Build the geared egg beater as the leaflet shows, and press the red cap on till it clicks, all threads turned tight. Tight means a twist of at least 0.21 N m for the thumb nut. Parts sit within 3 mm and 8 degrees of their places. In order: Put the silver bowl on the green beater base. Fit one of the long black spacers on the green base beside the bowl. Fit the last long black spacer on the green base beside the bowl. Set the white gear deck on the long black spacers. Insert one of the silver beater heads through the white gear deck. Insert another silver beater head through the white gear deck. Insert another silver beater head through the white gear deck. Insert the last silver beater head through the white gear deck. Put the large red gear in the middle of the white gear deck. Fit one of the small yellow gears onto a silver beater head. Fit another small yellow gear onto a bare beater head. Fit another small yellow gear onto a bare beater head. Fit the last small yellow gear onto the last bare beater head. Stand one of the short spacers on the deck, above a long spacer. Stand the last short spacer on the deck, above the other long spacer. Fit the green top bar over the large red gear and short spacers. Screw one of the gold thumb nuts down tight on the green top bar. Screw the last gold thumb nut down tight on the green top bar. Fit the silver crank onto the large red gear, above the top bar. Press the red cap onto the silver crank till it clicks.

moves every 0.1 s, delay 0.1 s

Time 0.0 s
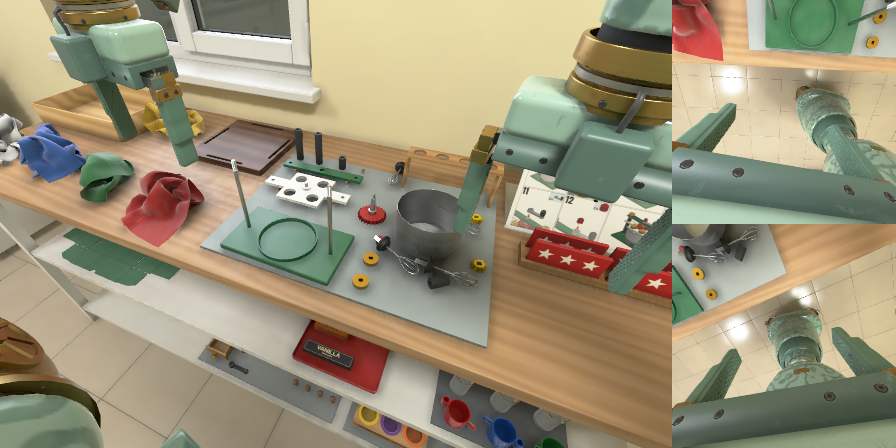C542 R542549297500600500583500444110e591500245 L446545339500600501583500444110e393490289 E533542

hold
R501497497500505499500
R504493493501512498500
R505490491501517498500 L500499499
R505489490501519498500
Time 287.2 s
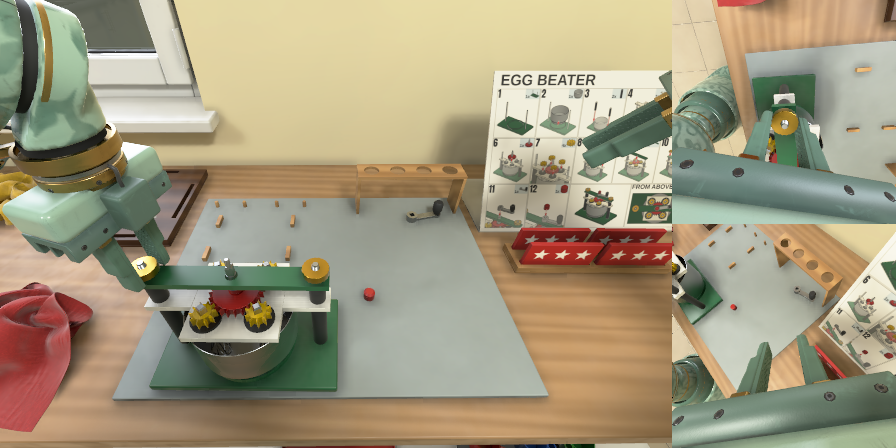C542 R578549338447579532551500586032e629523254 L447568308501600499531500595028e383538285 E500542

hold
hold
L500499502501509500500
L500499502501516500500
L500499502501513500500
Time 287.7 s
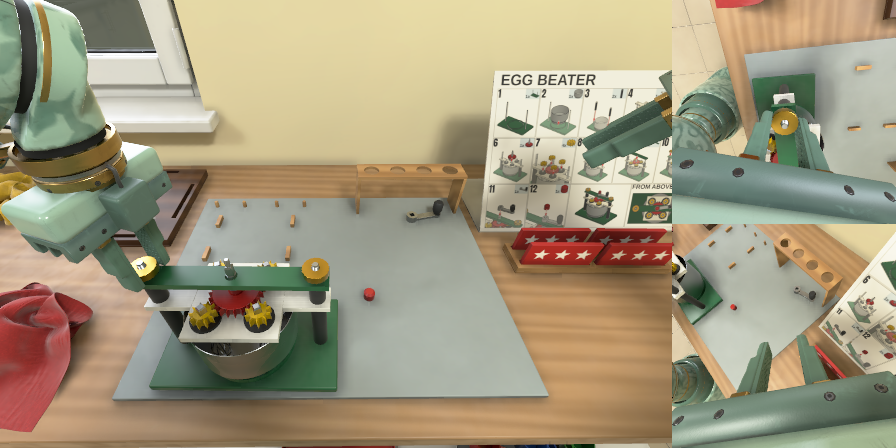C542 R578549338447579532551500586032e629523254 L447568308502600499538500592029e383540285 E500542

hold
hold
L500499502501501501513
hold
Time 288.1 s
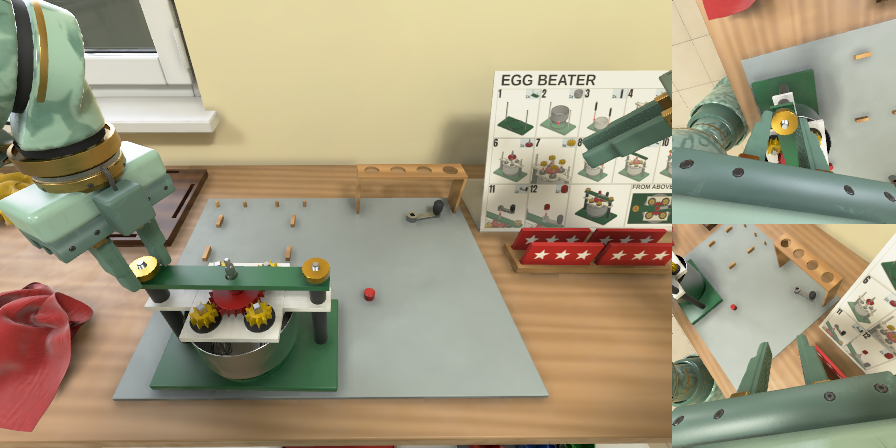C542 R578549338447579532551500586032e629523254 L447568308502600499545500589029e383540285 E500542

hold
hold
L500498499
L500486499
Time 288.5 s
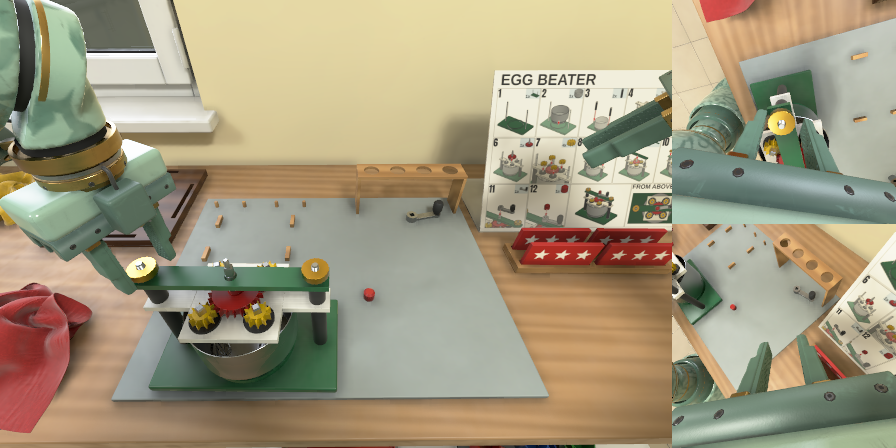C542 R578549338447579532551500586032e629523254 L446568308501600500546500589042e384539285 E500542

L500476499500496500500
L500482499500478500500
L500493499500460499500
L499499500500452499500
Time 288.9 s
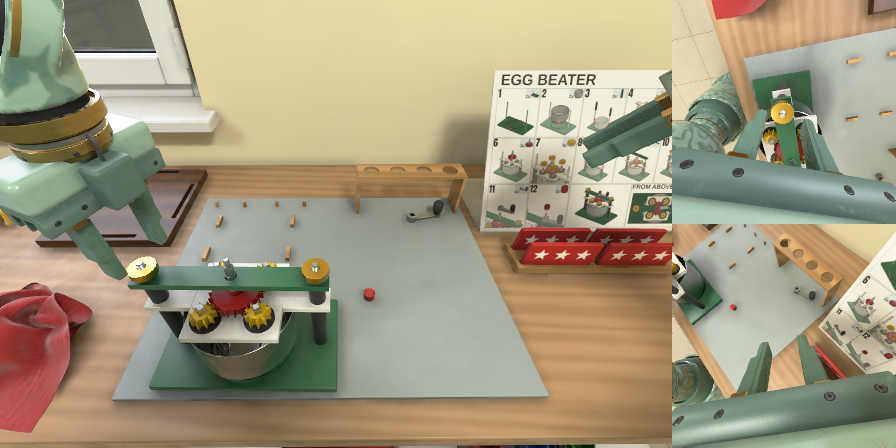C542 R578549338447579532551500586032e629523254 L447561308501600500525500597042e383531284 E500542

L499500499500450500500
L499499499500450500500
L500499499501450500500
L500500499501450500500
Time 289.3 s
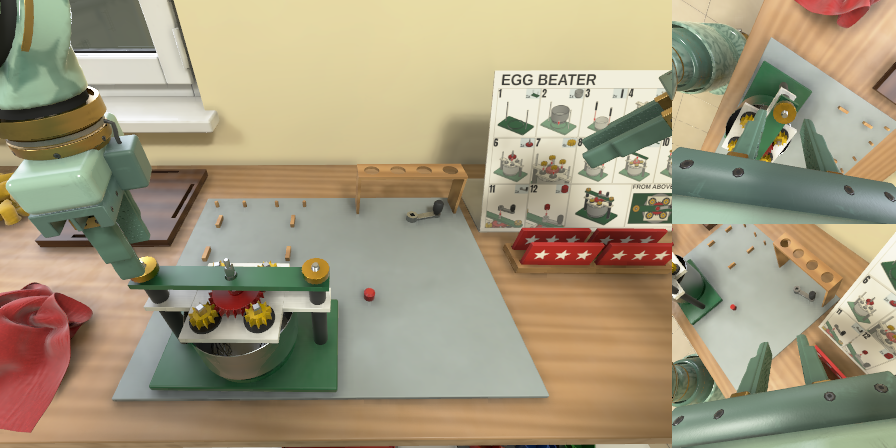C542 R578549338447579532551500586032e629523254 L446561308501600500452501588042e382524281 E500542

L499500499501450500500
L499499499500450499500
L500499500501450499500
L500499500501450500500
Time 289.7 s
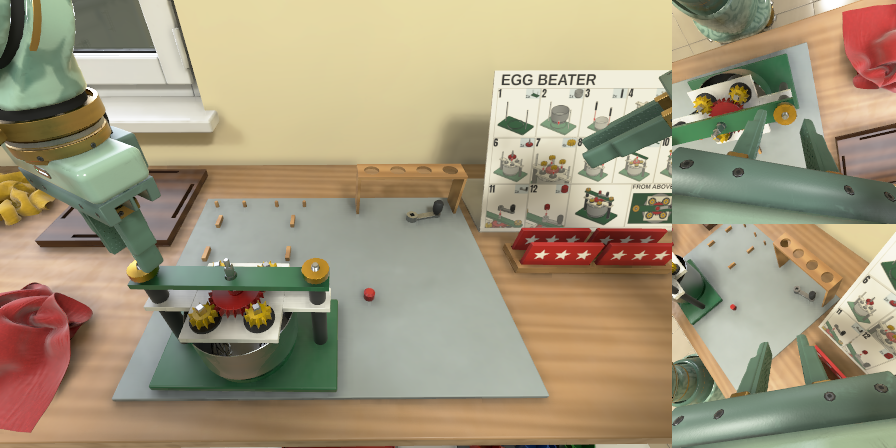C542 R578549338447579532551500586032e629523254 L446561308502600500405502531042e381518278 E500542

L500499499500454500500
L500499499500471500500
hold
hold
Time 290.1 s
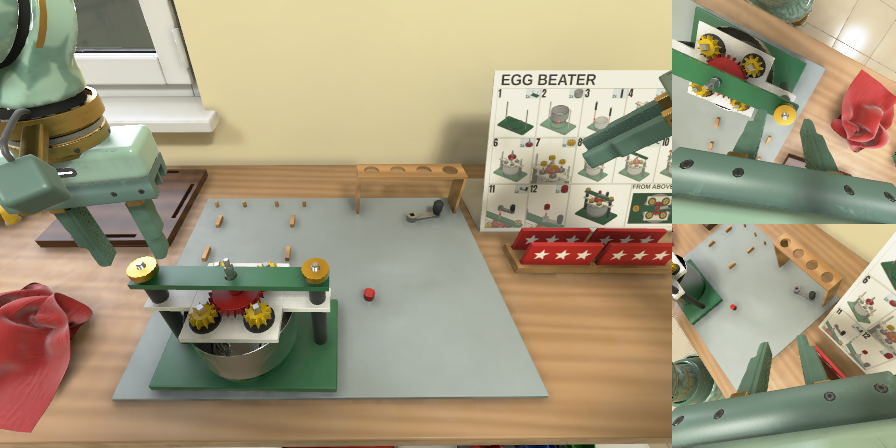C542 R578549338447579532551500586032e629523254 L447561308501600500403501477042e382514277 E500542

hold
R496492501499493496512 L499493499498493499500
R491486504498486493500 L498486500496486498500
R485487508499483492500 L495485502495483497500
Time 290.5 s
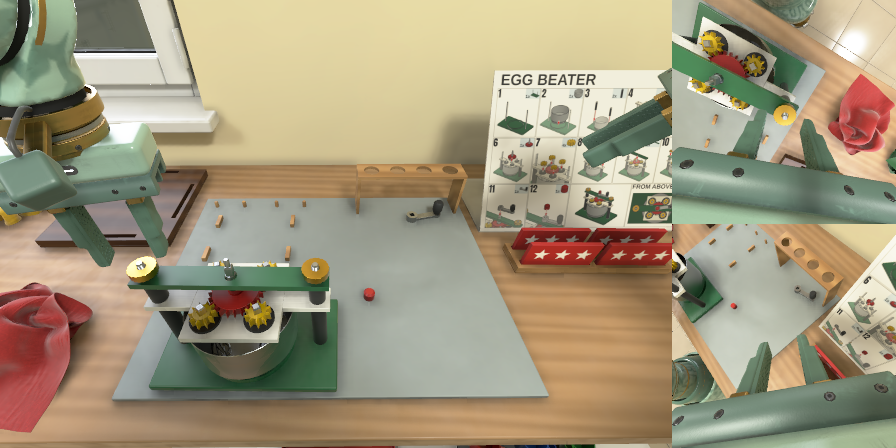C542 R577546338448581527545499589044e626519259 L446559308502600498405501470042e382512276 E500542

R482492510500483492500 L495487503495483496500
R481496512500483492500 L494488504496483495500
R479498514500484491500 L492490505497483495500
R477499515501484491500 L490492506497483495500
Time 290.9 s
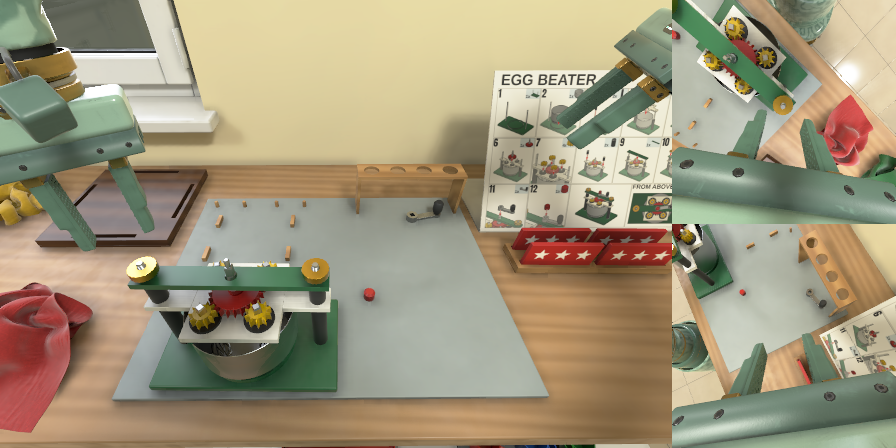C542 R570544343453587513521496598044e615512271 L444554310510599492416504447042e380511273 E500542

R476499516501484492500 L490494507497483495500
R477500516501483492500 L489495508497483494500
R477501516501483491500 L488496509498483494500
R477501517501484491500 L487497510498483494500
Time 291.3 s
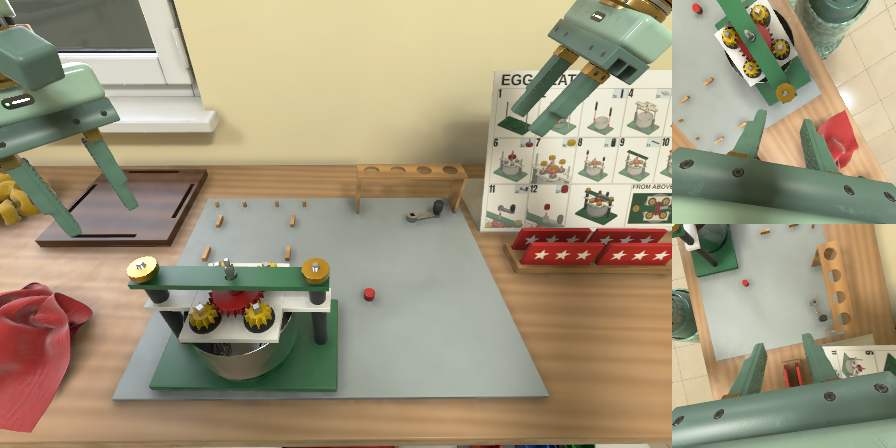C542 R560544351463593503495494600044e600507283 L439551314520598491433507426042e377513270 E500542

R477501517502484492500 L487497511498484494500
R478502516502484492500 L486498511498484494500
R479502516502483492500 L486499511499483494500
R480504515502483492500 L485499512499483493500
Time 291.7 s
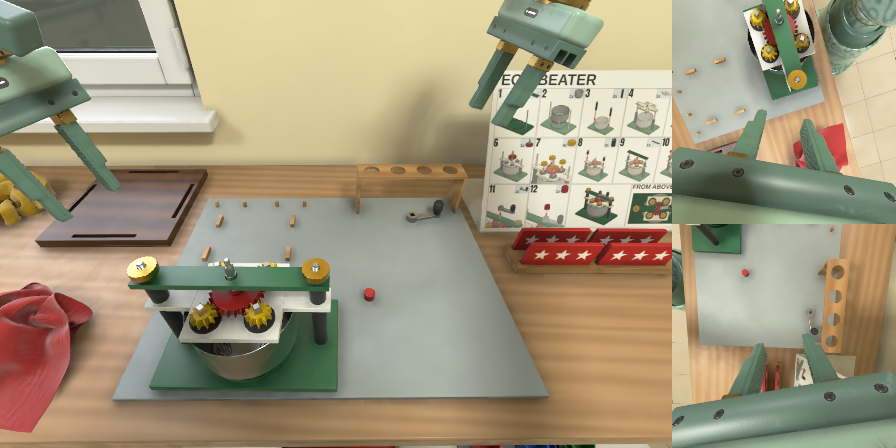C542 R550544358475597497470495595044e580506293 L433550319531595494454510412042e373516266 E500542

R481507514503483492500 L485499512499483493500
R485511513504483493500 L486499512499483494500
R488513511505483493500 L486499512498483494500
R490516509505484493500 L486499512498484493500
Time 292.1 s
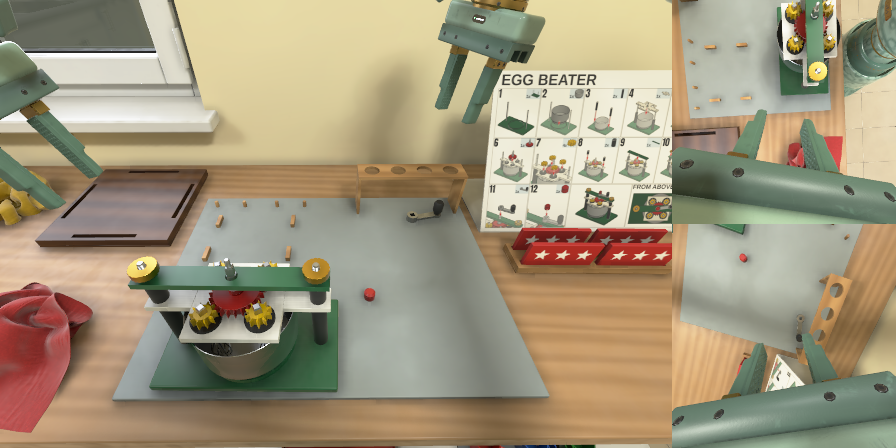C542 R543548365487599496446496584044e564510298 L427550325541591502479511403042e370519263 E500542

R492519508505484494500 L485499513499484493500
R495522507507483495500 L485498513499483494500
R497525505507483496500 L485498512499483494500
R499527502507484496500 L486498512499483494500e496502492
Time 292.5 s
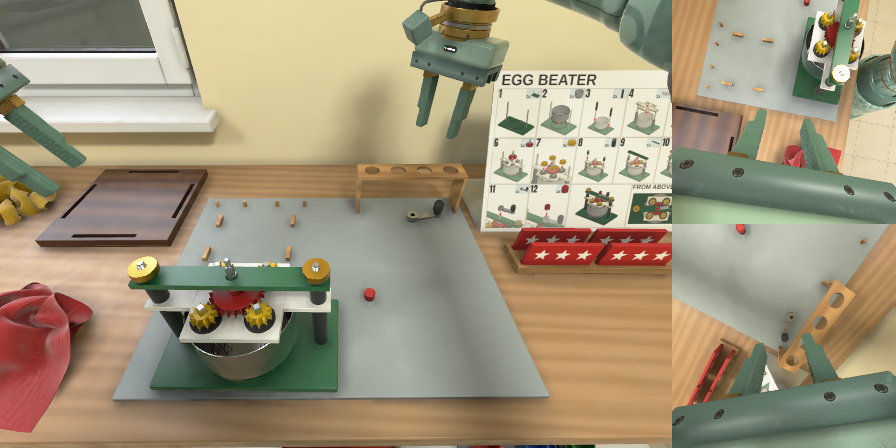C542 R540557368497600503426496567044e566512299 L420550331548587510505509401042e368522260 E500542

R499528501508484496500 L485499513499483493500
R500528501508483497500 L484499513499483494500
R501529501508483497500 L485499513498484494500
R501530502508484497500 L485498513499483494500
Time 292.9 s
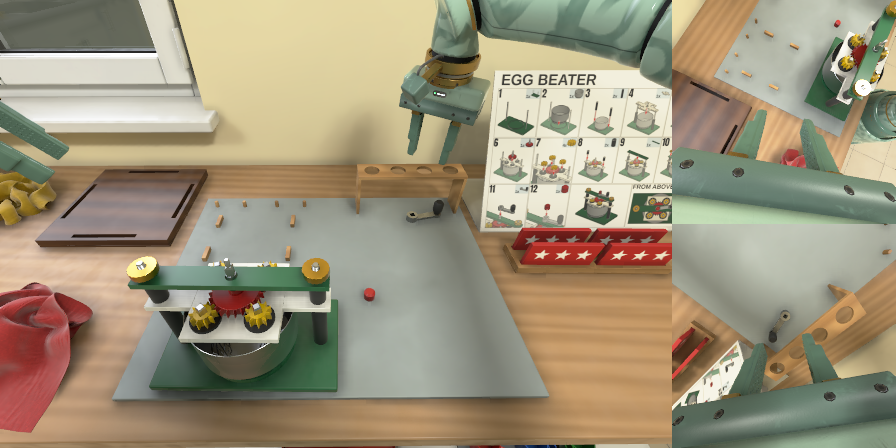C542 R540570369501599513411495546044e575515298 L413549337553582521531504405042e367523258 E500542

R501530502508484497500 L486498512499484494500
R501530501508484496500 L491499506500490496500
R500530501508483496500
R500530501507483497500 L500499500500500500500
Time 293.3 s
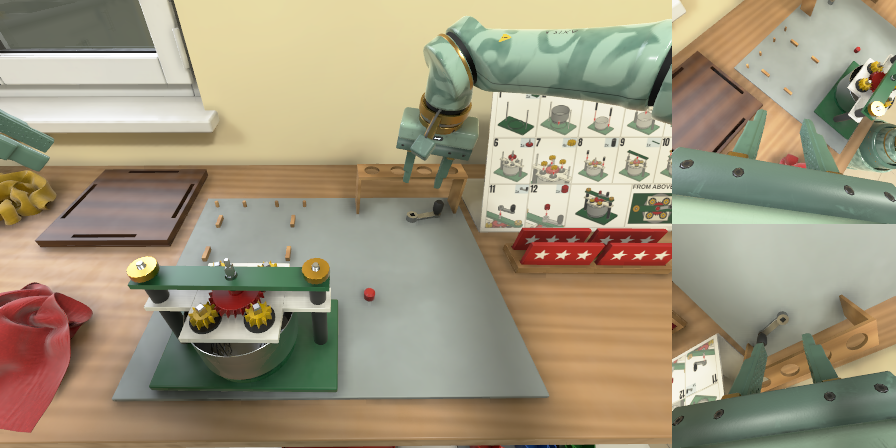C542 R540584370502597525402497522044e581520298 L408549341554579530548500412042e366525256 E500542

R500527501507485497500 L501499500
R500517500505491498500
hold
hold
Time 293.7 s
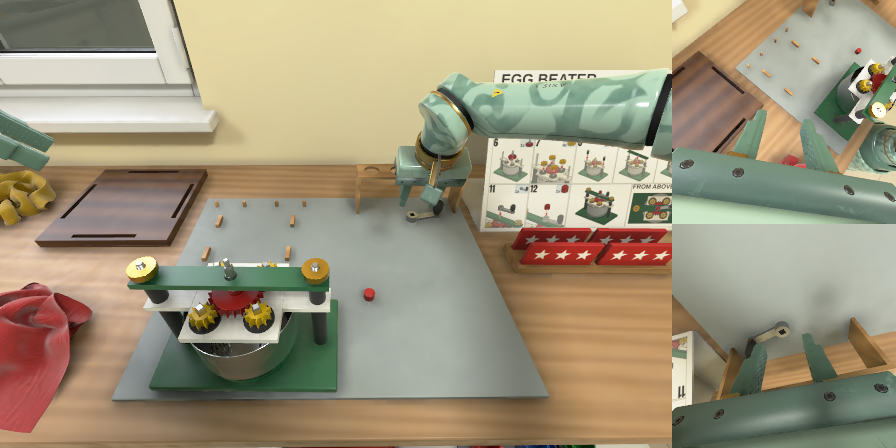C542 R540593371501594533400499504044e584524298 L408549341554579529548500412042e366525257 E500542

hold
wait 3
L501499499
hold
hold
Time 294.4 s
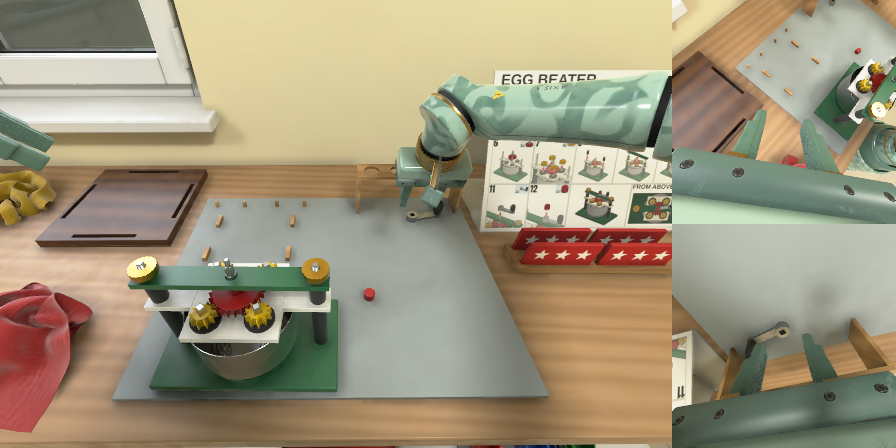C542 R540593371501594533400499504044e584524298 L409549341554579529548500412042e366525257 E500542

L500500499
hold
R500504502500499500500
R501512506e494505503
R501517508501499499500e493509504
R501517507e494510504
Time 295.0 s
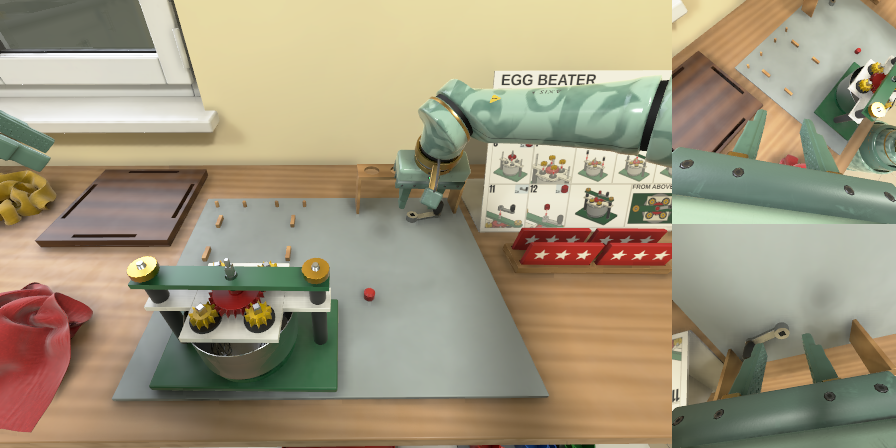C542 R540597372501594533400500503044e582526299 L409549341554579529548500412042e366525257 E500542

R500515505e496511503
R500513504e496510503
R500510503
R500507502
